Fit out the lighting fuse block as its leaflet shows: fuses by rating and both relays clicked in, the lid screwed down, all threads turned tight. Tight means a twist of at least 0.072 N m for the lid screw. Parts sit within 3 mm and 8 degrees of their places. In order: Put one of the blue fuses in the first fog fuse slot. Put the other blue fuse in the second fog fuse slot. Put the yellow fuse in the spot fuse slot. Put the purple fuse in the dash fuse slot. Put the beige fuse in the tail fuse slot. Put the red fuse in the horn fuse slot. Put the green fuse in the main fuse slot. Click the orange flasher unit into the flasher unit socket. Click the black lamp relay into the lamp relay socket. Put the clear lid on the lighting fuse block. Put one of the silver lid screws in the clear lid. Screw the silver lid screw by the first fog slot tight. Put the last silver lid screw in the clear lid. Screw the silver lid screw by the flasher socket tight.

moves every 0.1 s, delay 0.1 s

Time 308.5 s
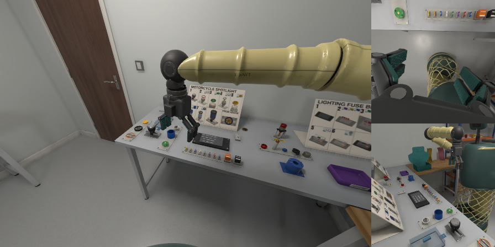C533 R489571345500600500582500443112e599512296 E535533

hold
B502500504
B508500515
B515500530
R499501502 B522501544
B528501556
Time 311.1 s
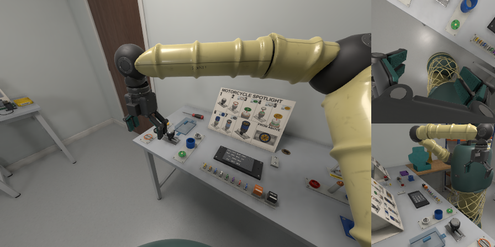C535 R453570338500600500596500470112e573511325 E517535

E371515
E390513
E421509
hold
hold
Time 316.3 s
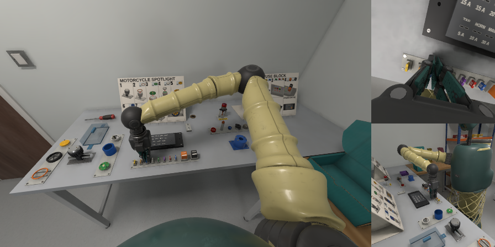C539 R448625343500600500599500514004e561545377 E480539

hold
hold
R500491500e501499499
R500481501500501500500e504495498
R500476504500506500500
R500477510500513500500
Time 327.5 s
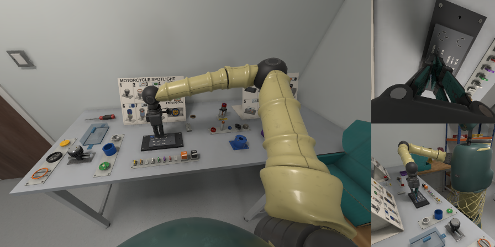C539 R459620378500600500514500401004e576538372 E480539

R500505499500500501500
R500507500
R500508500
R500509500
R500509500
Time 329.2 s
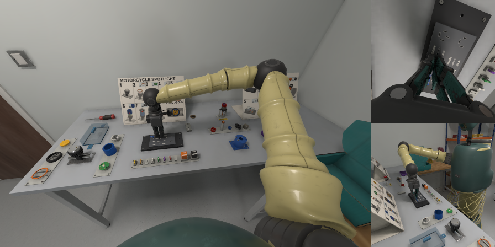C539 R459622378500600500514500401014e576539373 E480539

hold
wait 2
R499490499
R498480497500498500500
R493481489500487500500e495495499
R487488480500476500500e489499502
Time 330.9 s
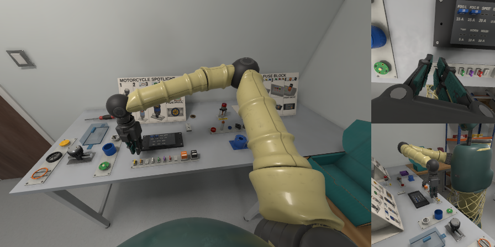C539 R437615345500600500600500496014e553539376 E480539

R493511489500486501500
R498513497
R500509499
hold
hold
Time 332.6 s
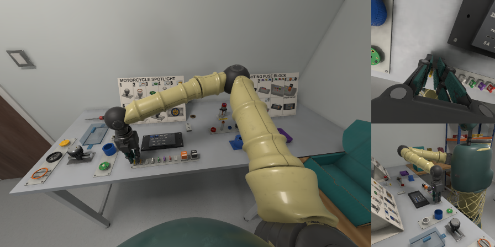C539 R434624341500600500599500513014e547545378 E480539

R499500500500500500500
hold
hold
hold
R500491500
R501482501500501500500
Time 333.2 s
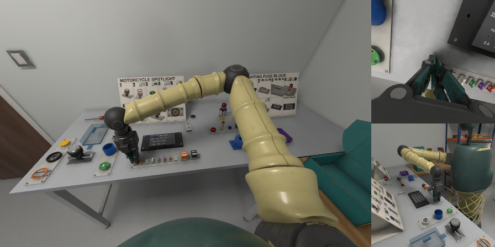C539 R434624341500600500599500513004e546545378 E480539

R504477505500506500500
R509477511500513500500
R517486521500525500500
R524495530500536500500e532497497
R527500534500539500500
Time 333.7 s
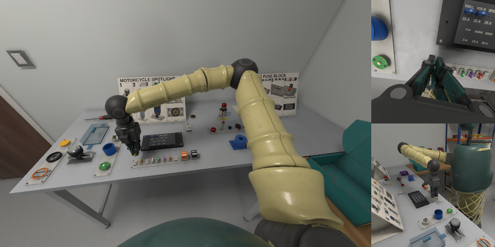C539 R439614346500600500600500492004e554539376 E480539

R527501534500540500500
R527499533500540499500
R527499533500540499500
R527500534501540500500e530499493
R526500534501539500500e528500493
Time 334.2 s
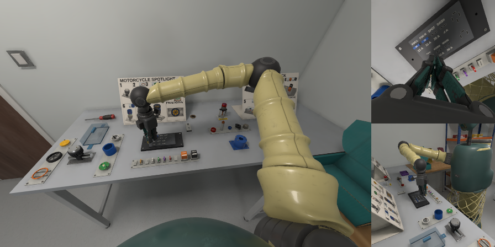C539 R454615365500600499566499425004e572538373 E480539

R523502529500535499500e522500494
R519505523500529499500
R511511513501517499500
R504514505501506500500
R500510500
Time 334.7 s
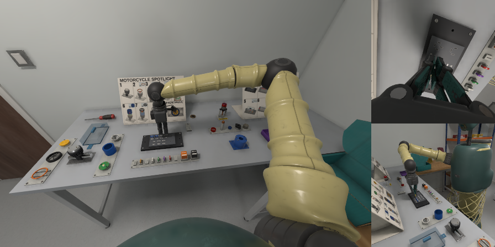C539 R465617379500600499514499401004e583538370 E480539

hold
hold
hold
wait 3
R500501500
R500502500
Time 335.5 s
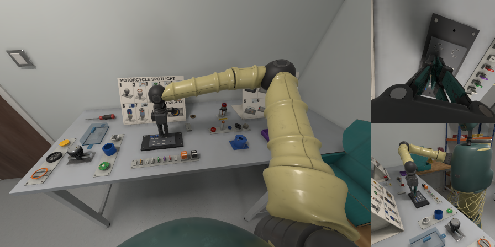C539 R465619379500600500514500401004e583539371 E480539

R499504500
R499505500
R500507500
R500508500
R500509500
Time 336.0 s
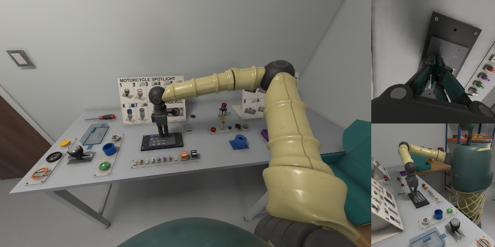C539 R465621379500600500514500401004e583540371 E480539

R500509500
hold
hold
R500502500
R500498500
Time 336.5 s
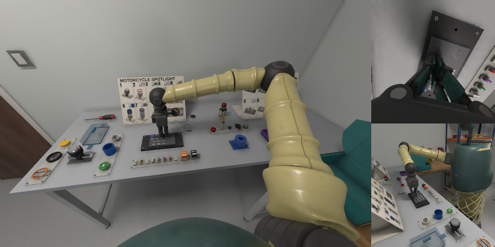C539 R465622379499600500513500401004e583540371 E480539

hold
R500498500
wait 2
R500498500500500500514
R500498500500500500508
hold
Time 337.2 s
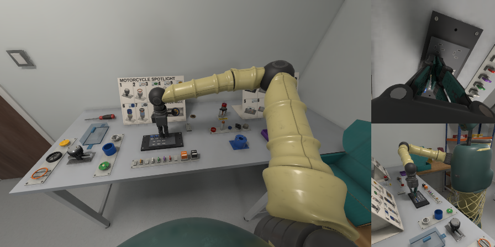C539 R465622379500600500514500401004e583540371 E480539

R500500500
hold
hold
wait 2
R499490499
R500481497500498500500
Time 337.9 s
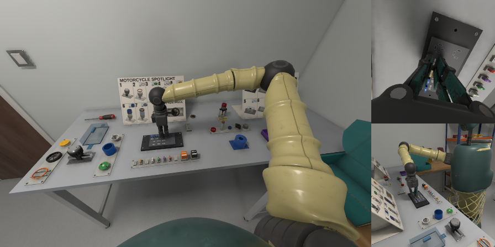C539 R465622379500600500514500401014e583540371 E480539

R501481490500487500500
R502488482500475500500e504500499
R502495477500468500500e504504500
R503499473500464500500e503505500
R503500471500462500500e503504500
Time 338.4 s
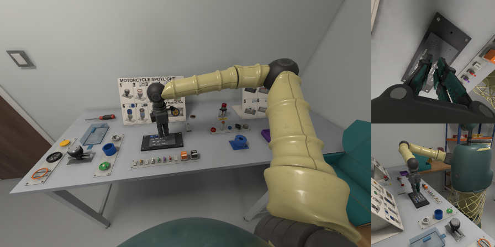C539 R466614372500600500544500410014e585538370 E480539

R503499472500462500500e502505501
R503500473499463499500
R503500473499463499500
R503500472499463500500
R503500473499464500500
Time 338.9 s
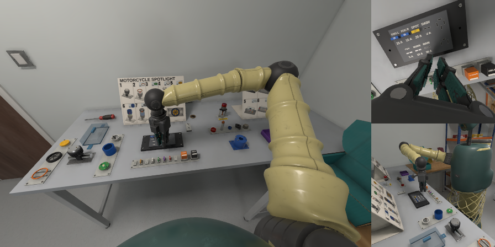C539 R468614356500600500593500463014e586540370 E480539

R503503477500469500500e500509503
R502508482500476500500e498509503
R501512490499486500500e499508503
R500512496
R499508499
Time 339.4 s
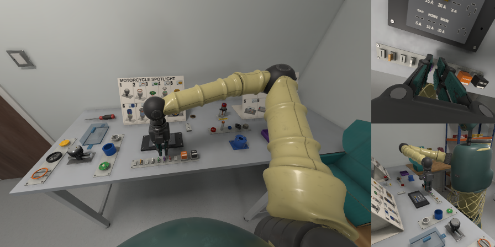C539 R469618346500600500599500513014e585544371 E480539

R500503500
R500500500
hold
hold
hold
hold
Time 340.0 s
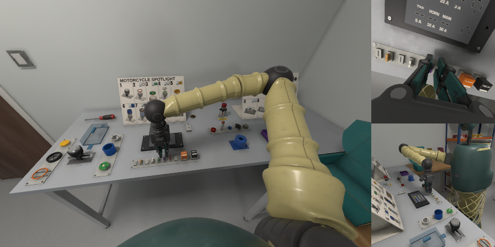C539 R469620346500600500599500514014e585545372 E480539

R500505500
R500510500
R500511499
R499509499
R499505499
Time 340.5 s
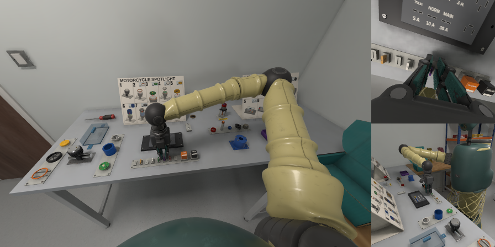C539 R469624345500600500599500514014e585546372 E480539

hold
hold
R500499500501500500486
hold
R500500500500500500500
hold
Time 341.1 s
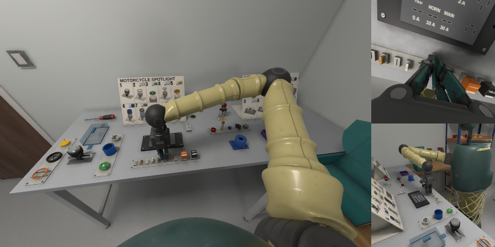C539 R469624345500600501599500514004e584547372 E480539

hold
hold
R499491499
R499482500500501500500
R500477505500506500500
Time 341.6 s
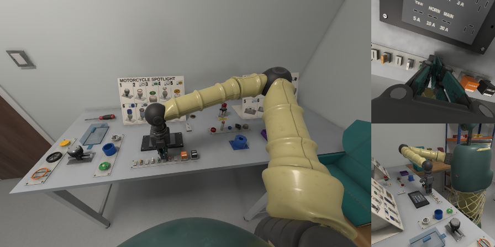C539 R469622345500600500599500513004e584546372 E480539

R501479511500514500500
R501487520500525500500e507495496
R501495527500535500500e506498497
R502500529500539500500e506497497
R502500530500540500500e505496497
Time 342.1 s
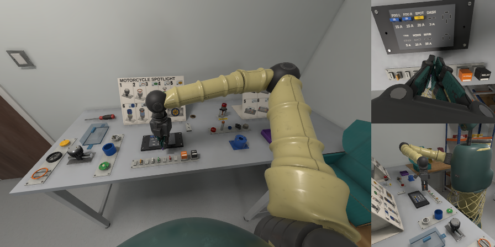C539 R470615355500600500595500469004e588542370 E480539

R502500530501540500500e504497497
R502500530501540499500e502496498
R502499530500540500500e502496498
R502500529500539500500e501496498
R502503526501535500500e500498499
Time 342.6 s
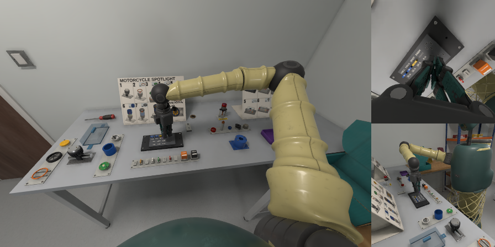C539 R471615372500600499547499412004e590540369 E480539

R501506521501529500500e499500500
R500510512501516500500
R500513504
R500509500
R500503499500500500500
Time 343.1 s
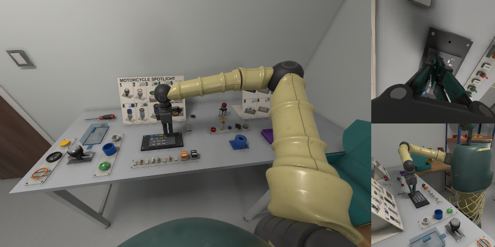C539 R471619380500600500514500401004e589540369 E480539

hold
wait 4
R500500500
R501502500
R501504500
R500505500
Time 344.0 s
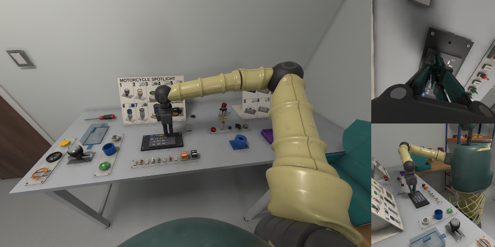C539 R472620380500600500514500401004e590540369 E480539

R500507500
R500508500
R500509500
R500509500
hold
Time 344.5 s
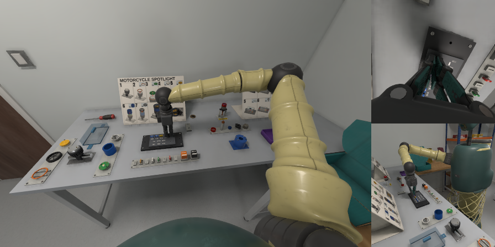C539 R472622380499600500514500401004e590542369 E480539

hold
R500503500
R500499500
R500498500
hold
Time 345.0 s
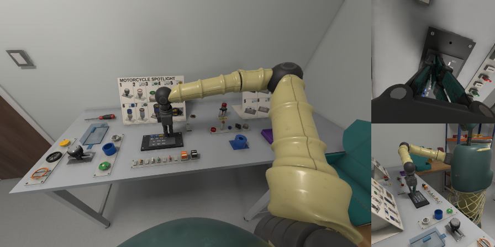C539 R472622380500600500514500401004e590541369 E480539

hold
R500499500500500500514
R500499500500500500508
hold
R500500500
hold
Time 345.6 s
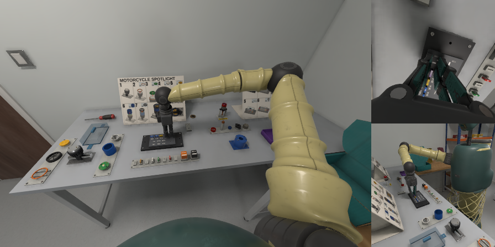C539 R472622380500600500514500401014e589541369 E480539

hold
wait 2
R499490499
R498481497500498500500
R491481489500487500500
R483488479500476500500e486497504
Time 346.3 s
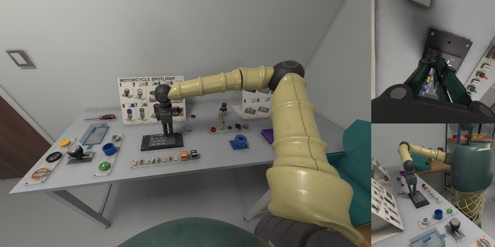C539 R471617379500600500515500401014e590539368 E480539

R477494473500468500500e480500507
R475498469500463500500e475501508
R475500468500463500500e473502508
R474500468500463500500e472502508
R474500468500462500500e471503508
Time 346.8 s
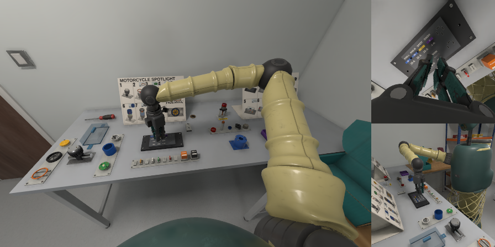C539 R460614365500600500568500427014e578538372 E480539

R475501468500463500500
R475500467499462500500
R475500468499463500503
R479504474500469500500
R484508480500476500500
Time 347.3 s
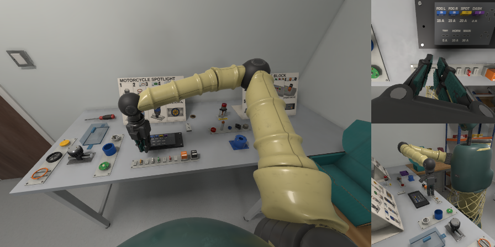C539 R446614347500600501600500491014e561539376 E480539

R491511488499487501500
R497512496499496501500
R500508499
R500503500
hold
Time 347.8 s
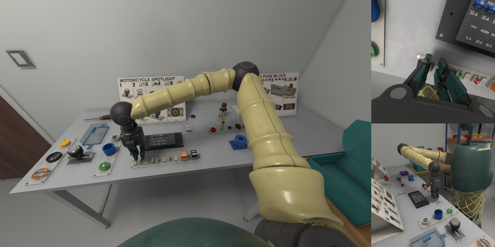C539 R441620341500600500599500514017e554542377 E480539

hold
hold
hold
hold
R500505500
R500511500
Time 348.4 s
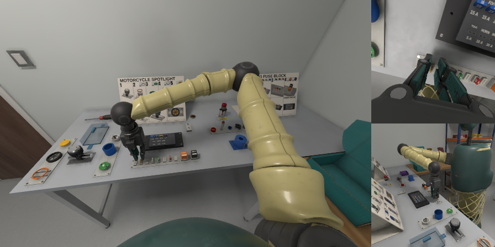C539 R441620342500600500599500513017e555542377 E480539

R500512500e498509502
R500508500e499508502
R500504500
hold
hold
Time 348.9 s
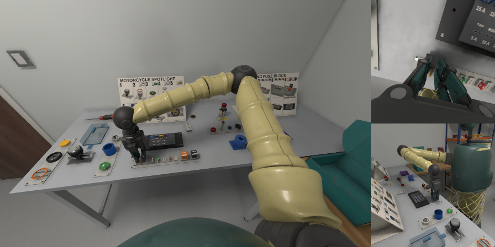C539 R441624342500600500599500513017e554546378 E480539

R500500500500500500483
hold
hold
hold
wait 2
R499491500
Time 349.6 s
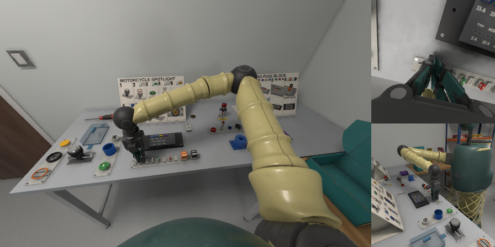C539 R441625342500600500599500513004e554546378 E480539

R500482500501501500500
R502477503501506500500
R505478508500513499500
R509487515499525499500
R512495519500535500500
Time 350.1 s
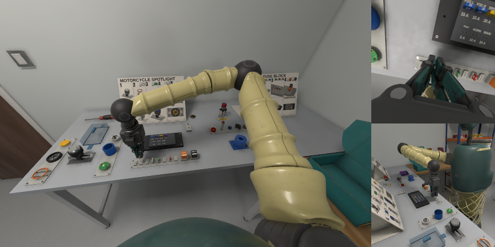C539 R442616344500600501600500503004e557540376 E480539

R513499521500539500500e519497497
R513499522500540500500
R514500523501540500500
R514500522501540500500
R514500521500540500500
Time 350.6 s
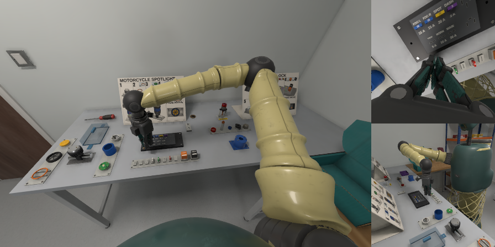C539 R450615355500600500577500436004e567537374 E480539

R513500521500539500500
R511502519500536499500e512498497
R509505515500529499500
R505511509501516500500
R502513503501505500500
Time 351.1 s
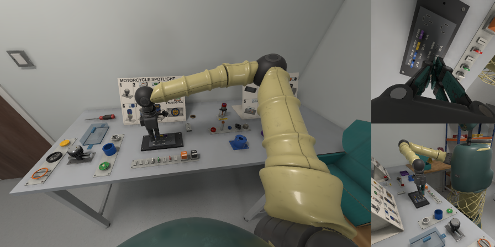C539 R456616366501600499518499402004e574535372 E480539

R501509500
hold
hold
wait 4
R499501500
R499502500
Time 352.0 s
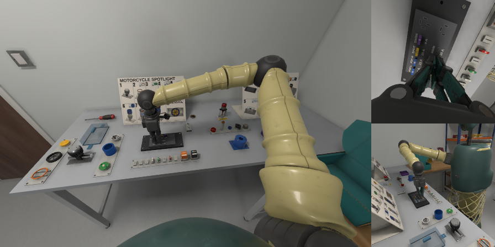C539 R457620367501600500514500401004e574536372 E480539

R499504500
R499506500
R500507500
R500508500
R500509500500500500500
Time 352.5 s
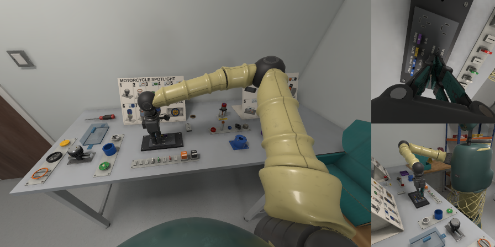C539 R457621367500600500514500401004e574537373 E480539

R500509500
hold
R500506500
R500502500
R500499500
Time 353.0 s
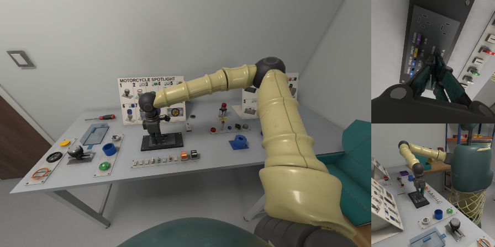C539 R457622367499600500514500401004e574537373 E480539

R500498500
hold
hold
R499498500500500500514
R499499500500500500508
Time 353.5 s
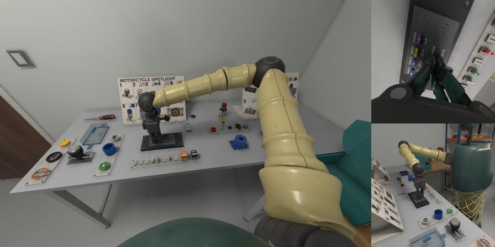C539 R457622367500600500514500401004e574537372 E480539

hold
hold
hold
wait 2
R501490499
R502481498500498500500
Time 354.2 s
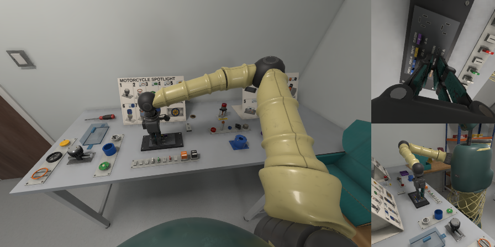C539 R457622367500600500514500401014e574537372 E480539

R505481494500487500500
R510488489500476500500e512503498
R513494486500468500500
R515498484500463500500
R516499483500462500500
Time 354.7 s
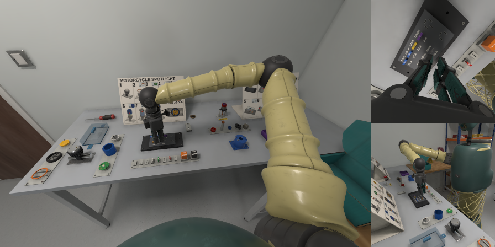C539 R462615362500600500551500414014e579536371 E480539

R515500483499463500500
R516501483499463499500e515510499
R515500483500463499500e514510499
R515500483500462500500e514508497
R515501483499463500500e514508497
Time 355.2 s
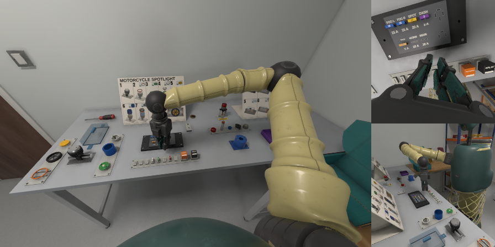C539 R470614352500600501595500469014e588540369 E480539

R513503486499468500500e511509498
R510507490500476500500e508508499
R505512493500487499500e503508502
R502513497
R500509499
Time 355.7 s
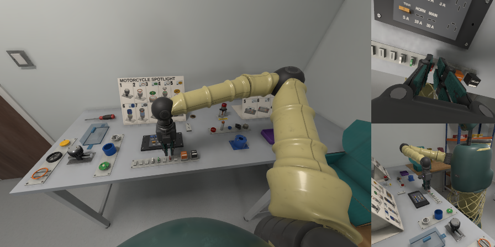C539 R476618346500600500599500513014e593545369 E480539

R500503500500500500500
hold
hold
hold
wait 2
R499505499
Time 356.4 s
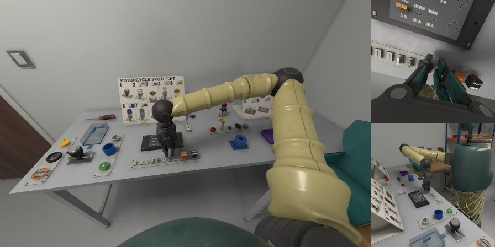C539 R476620346500600500599500513014e593546369 E480539

R499510499
R500510499
R500508500
R500504500
hold
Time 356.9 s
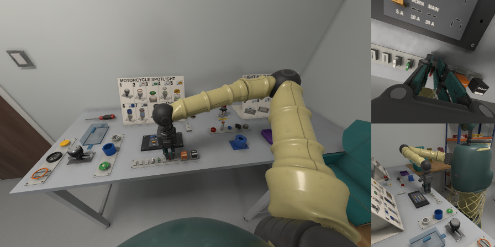C539 R476624346500600500599500513014e592547370 E480539

hold
R500500499500500500486
hold
R499500500
hold
hold
